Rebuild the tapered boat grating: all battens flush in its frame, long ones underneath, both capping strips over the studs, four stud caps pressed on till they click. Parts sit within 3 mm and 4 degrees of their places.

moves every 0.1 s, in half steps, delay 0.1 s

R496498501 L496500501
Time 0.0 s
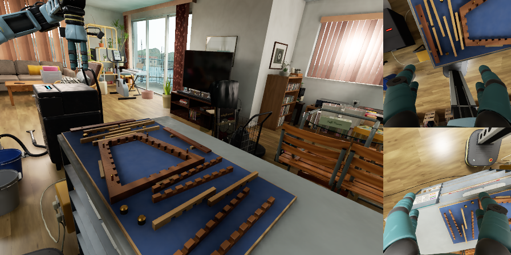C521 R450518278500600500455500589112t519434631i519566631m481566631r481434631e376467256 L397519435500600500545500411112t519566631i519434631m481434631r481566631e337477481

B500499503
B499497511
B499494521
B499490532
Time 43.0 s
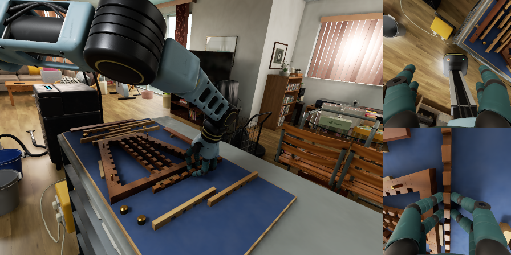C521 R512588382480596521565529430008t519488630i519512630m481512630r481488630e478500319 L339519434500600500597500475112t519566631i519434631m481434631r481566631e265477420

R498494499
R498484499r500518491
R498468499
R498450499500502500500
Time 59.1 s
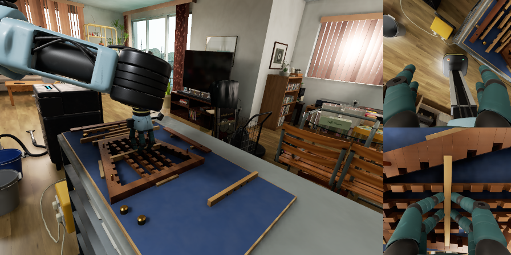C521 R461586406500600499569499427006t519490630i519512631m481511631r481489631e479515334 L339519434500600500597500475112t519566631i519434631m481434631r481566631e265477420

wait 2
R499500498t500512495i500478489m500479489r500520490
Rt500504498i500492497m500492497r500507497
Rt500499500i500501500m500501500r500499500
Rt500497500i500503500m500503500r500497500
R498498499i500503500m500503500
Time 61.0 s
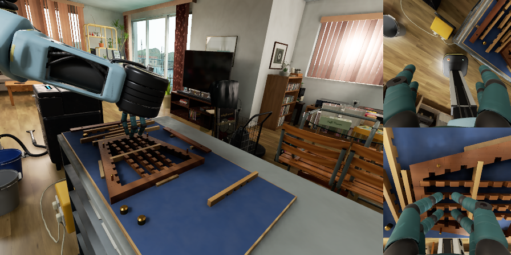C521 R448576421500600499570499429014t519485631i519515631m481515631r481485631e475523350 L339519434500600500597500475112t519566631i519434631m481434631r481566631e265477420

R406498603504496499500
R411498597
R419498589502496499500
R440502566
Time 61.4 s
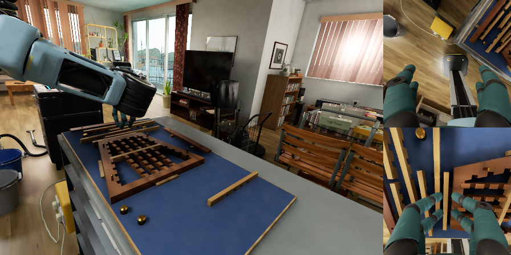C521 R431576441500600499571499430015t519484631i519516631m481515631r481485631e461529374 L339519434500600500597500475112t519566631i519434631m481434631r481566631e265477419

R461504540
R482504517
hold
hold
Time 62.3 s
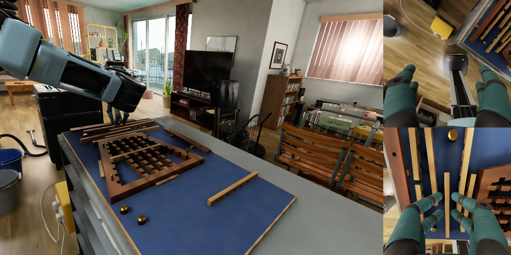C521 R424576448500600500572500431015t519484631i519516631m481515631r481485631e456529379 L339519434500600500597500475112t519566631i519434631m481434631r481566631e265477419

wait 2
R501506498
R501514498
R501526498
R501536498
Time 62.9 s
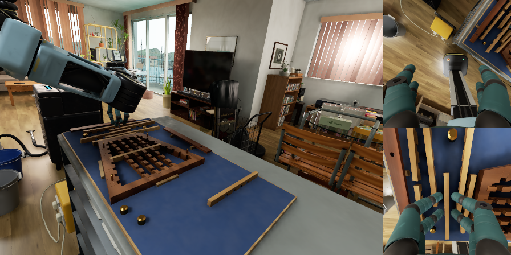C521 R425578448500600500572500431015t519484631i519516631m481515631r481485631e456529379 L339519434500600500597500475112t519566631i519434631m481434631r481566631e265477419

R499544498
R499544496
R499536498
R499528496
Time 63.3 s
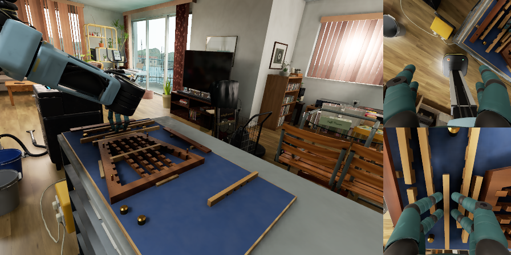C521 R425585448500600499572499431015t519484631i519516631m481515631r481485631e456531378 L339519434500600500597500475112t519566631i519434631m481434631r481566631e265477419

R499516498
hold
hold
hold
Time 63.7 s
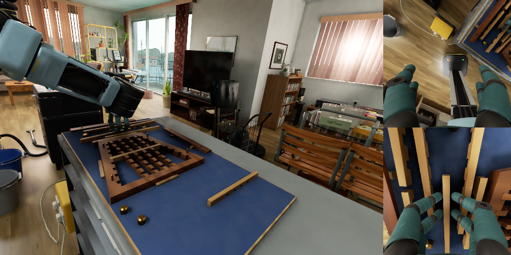C521 R425588448500600500572500431015t519485631i519516631m481515631r481485631e455533378 L339519434500600500597500475112t519566631i519434631m481434631r481566631e265477419

Rt500506500i500495500m500495500r500504500
hold
Rt500506499r500504500
Rt500504498i500496498m500496498r500504498
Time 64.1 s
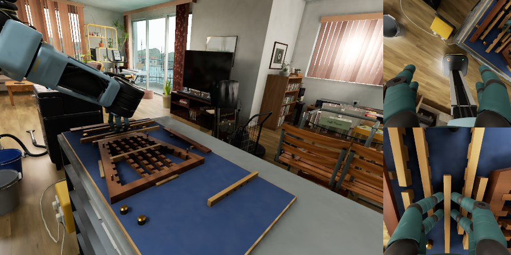C521 R425588448500600500572500431009t519488632i519513631m481513631r481487631e455533378 L339519434500600500597500475112t519566631i519434631m481434631r481566631e265477419

Rt500511495i500485493m500485493r500515493
Rt500517491i500475486m500475486r500524487
R499494498t500519490i500472484m500472484r500526485
R499484498t500518491m500473485
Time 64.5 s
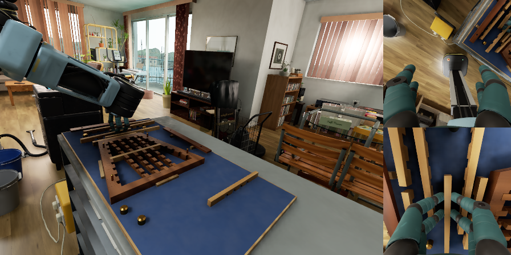C521 R425588448500600500572500431006t519490630i519512630m481511630r481489630e455533378 L339519434500600500597500475112t519566631i519434631m481434631r481566631e265477419

R499470498
R501456496
R511446487
R527442472
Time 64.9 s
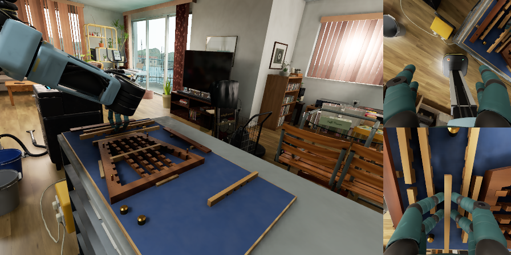C521 R425583448500600500572500431006t519490630i519512630m481511630r481489630e456531378 L339519434500600500597500475112t519566631i519434631m481434631r481566631e265477419

R551450453500502500500
R576464431
R594480414
R603490407498502501500
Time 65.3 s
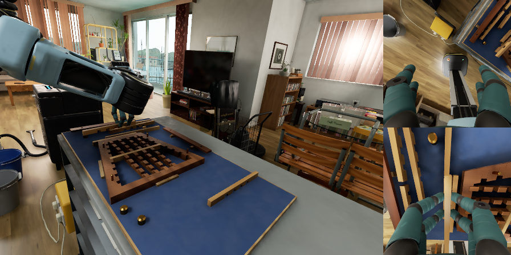C521 R434575440501600501572500430006t519490630i519512630m481511630r481489630e463528372 L339519434500600500597500475112t519566631i519434631m481434631r481566631e265477419

R604496405
R604498403
R604498403498502499500
R606500402
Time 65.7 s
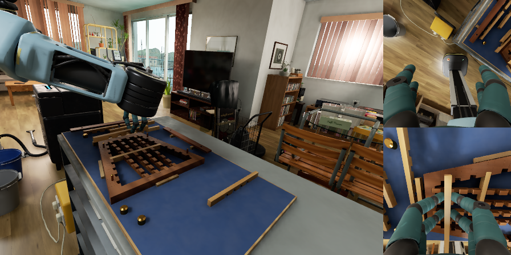C521 R454575423500600501571500429006t519490630i519512630m481511630r481489630e476521349 L339519434500600500597500475112t519566631i519434631m481434631r481566631e265477419

R601498408498504499500
R594500414
R575502432
R549510453
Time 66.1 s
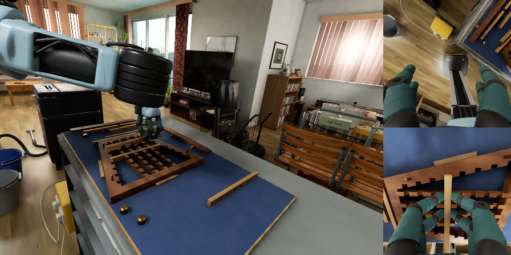C521 R469575410501600500570499428006t519490630i519512630m481511630r481489630e479514336 L339519434500600500597500475112t519566631i519434631m481434631r481566631e265477419

R524518475
R509526489
R501528496
R498524499
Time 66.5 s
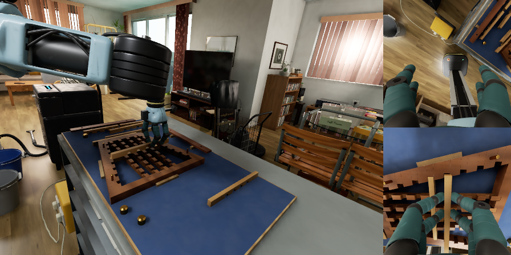C521 R473579406501600499570499428006t519490630i519512630m481511630r481489630e480510331 L339519434500600500597500475112t519566631i519434631m481434631r481566631e265477420

R497516497
R497508497
hold
hold
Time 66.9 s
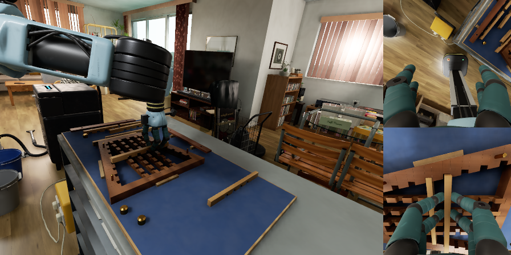C521 R473581405501600499570499428006t519490630i519512630m481511630r481489630e480511331 L339519434500600500597500475112t519566631i519434631m481434631r481566631e265477419

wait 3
R498498501
hold
hold
R498498499
hold
hold
R495498497
R493500498
R493502498
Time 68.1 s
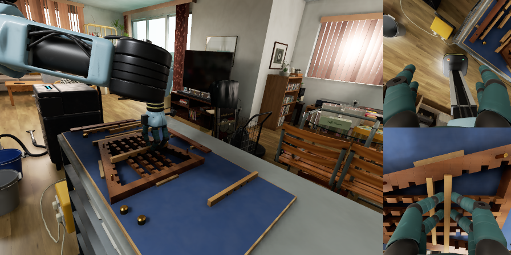C521 R473581406501600499570499428006t519490630i519512630m481511630r481489630e480511331 L339519434500600500597500475112t519566631i519434631m481434631r481566631e265477419

R496504499
R498504499
R498504499t500516492
R498506499
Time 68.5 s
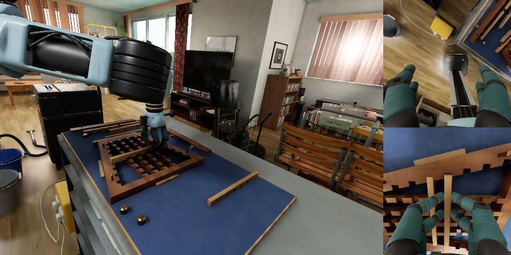C521 R473582406501600499570499428006t519490630i519512630m481511630r481489630e480511331 L339519434500600500597500475112t519566631i519434631m481434631r481566631e265477419

R498508499
R499510498
R498512499
R498516499
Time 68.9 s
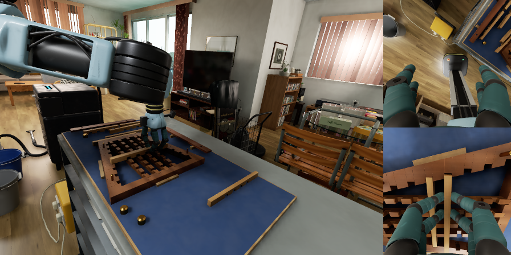C521 R473583406501600499570499428006t519490630i519512630m481511630r481489630e479512332 L339519434500600500597500475112t519566631i519434631m481434631r481566631e265477420

R498514499
R498514499
R499514498
R499516498
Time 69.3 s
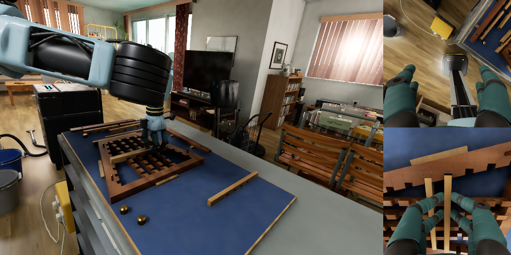C521 R472585406500600499570499428006t519490630i519512630m481511630r481489630e479512332 L339519434500600500597500475112t519566631i519434631m481434631r481566631e265477420

R500500500500500500500
hold
hold
hold
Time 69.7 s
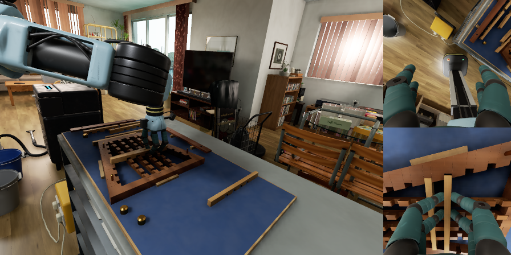C521 R473585406500600499569499428006t519490630i519512630m481511630r481489630e479513332 L339519434500600500597500475112t519566631i519434631m481434631r481566631e265477420

R498500499
hold
hold
R498498499502498499500
R498496499
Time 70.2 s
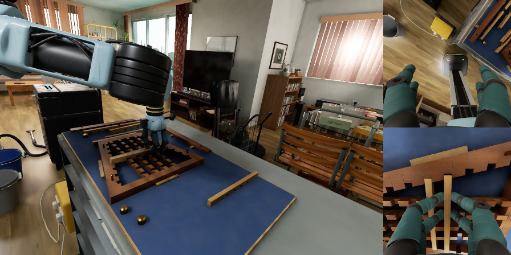C521 R473585406500600499569499428006t519490630i519512630m481511630r481489630e479513332 L339519434500600500597500475112t519566631i519434631m481434631r481566631e265477420

R498490499
R498484499502500499500
R498482499
R498484499
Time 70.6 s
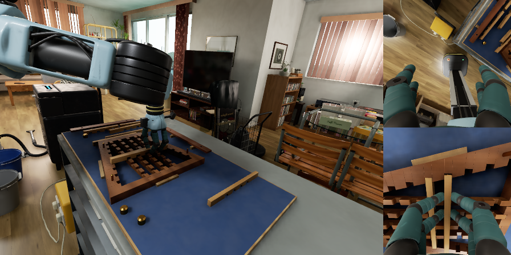C521 R473584406500600499570499428006t519490630i519512630m481511630r481489630e479512332 L339519434500600500597500475112t519566631i519434631m481434631r481566631e265477420

R498488499
hold
hold
hold
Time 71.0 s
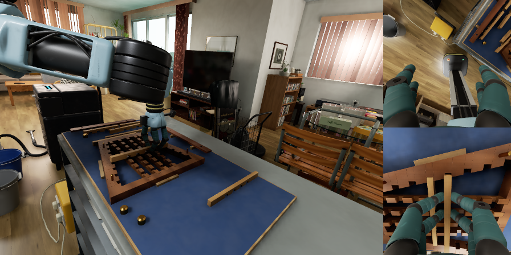C521 R473582406500600500570499428006t519490630i519512630m481511630r481489630e479511331 L339519434500600500597500475112t519566631i519434631m481434631r481566631e265477419

hold
R499500498503500495500i500472483m500473484
R500502500504502491500
R500502500
R500504500
R499504498499500498500
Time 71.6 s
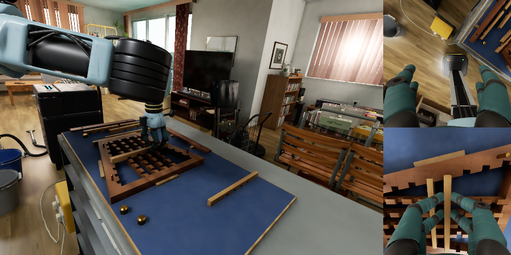C521 R473582406504600501569498428005t519490630i519512630m481511630r481489630e480511331 L339519434500600500597500475112t519566631i519434631m481434631r481566631e265477419

R499506498
R499508498
R498510499
R498512499
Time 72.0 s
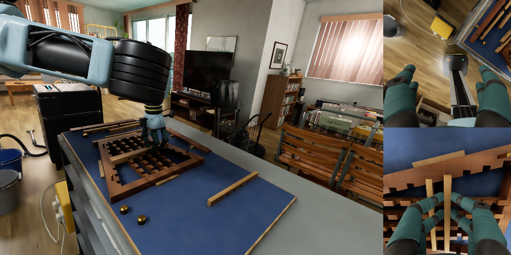C521 R473584406505600501569497428005t519490630i519512630m481511630r481489630e479512331 L339519434500600500597500475112t519566631i519434631m481434631r481566631e265477420

R500514500
R500512500
R498510499
R499512498
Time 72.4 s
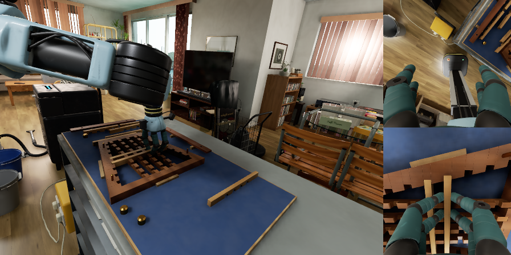C521 R473586406505600501569497428005t519490630i519512630m481511630r481489630e479512332 L339519434500600500597500475112t519566631i519434631m481434631r481566631e265477420

R499512498
hold
hold
hold
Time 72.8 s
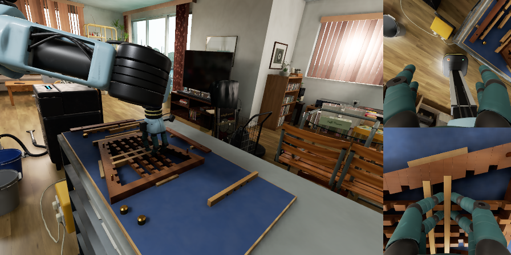C521 R473587406505600501569497428005t519490630i519512630m481511630r481489630e479513332 L339519434500600500597500475112t519566631i519434631m481434631r481566631e265477420

Rt500516493i500474485m500474485r500524488
Rt500508497i500487494m500487494r500512495
R498500499t500499500i500501500m500501500r500499500
Rt500498500i500502500m500502500r500498500
Rt500497500i500502500m500502500r500497500
R499500498
R499496498r500499500
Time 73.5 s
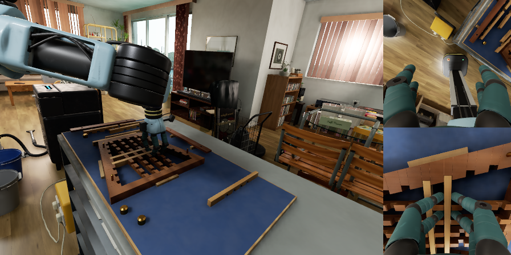C521 R473587406505600501569497428011t519487631i519515630m481514631r481487630e479513332 L339519434500600500597500475112t519566631i519434631m481434631r481566631e265477420

R498488499
R498476499m500501500r500499500
R496462501t500499500
R494450510t500498500m500501500
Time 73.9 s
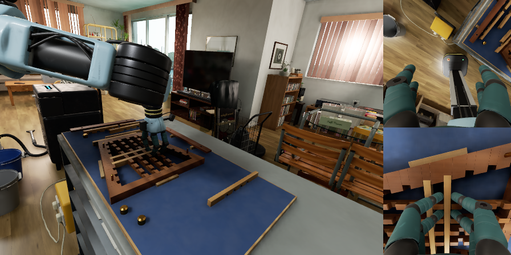C521 R473585406505600501569497428012t519486631i519515630m481514631r481486630e479512331 L339519434500600500597500475112t519566631i519434631m481434631r481566631e265477420

R483446538i500501500m500501500r500499500
R471452566501500502500m500501500r500499501
R459466599499502502500t500499500i500502501m500501500r500499501
R450480618499502502500r500499501
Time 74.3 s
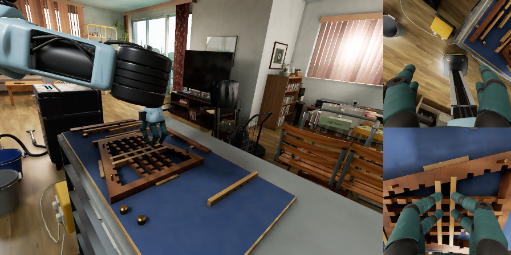C521 R471578411504600501569498428015t519484631i519515630m481515631r481485630e479514335 L339519434500600500597500475112t519566631i519434631m481434631r481566631e265477419

R446490629499502502500
R443496632501502502500
R441498631
R443498630502500501500
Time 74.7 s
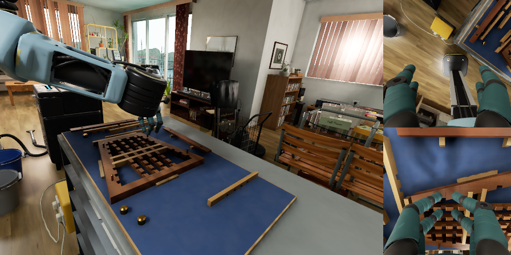C521 R462576435501600499568499427017t519484631i519517631m481516631r481484631e470525362 L339519435500600500597500475112t519566631i519434631m481434631r481566631e265477419

R445498625502500501500
R451498615
R461500585502502499500
R475502553
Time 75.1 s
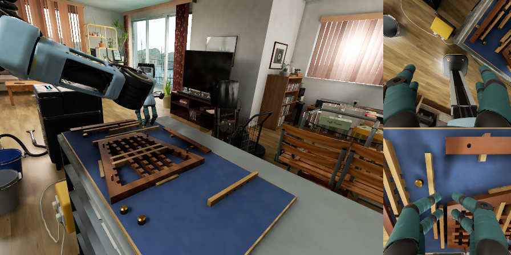C521 R454576453500600499568499427017t519484631i519517631m481516631r481484631e460525377 L339519434500600500597500475112t519566631i519434631m481434631r481566631e265477419

R488502524
R496502507
hold
hold
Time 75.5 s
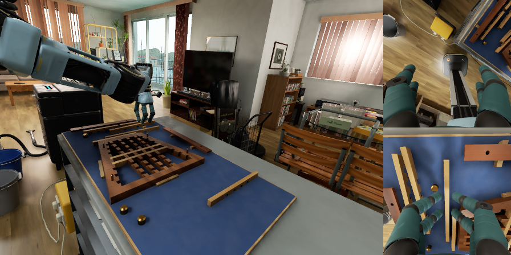C521 R451576460500600499568499426017t519484631i519517631m481516631r481484631e455524384 L339519434500600500597500475112t519566631i519434631m481434631r481566631e265477419

hold
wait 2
R501500498
hold
hold
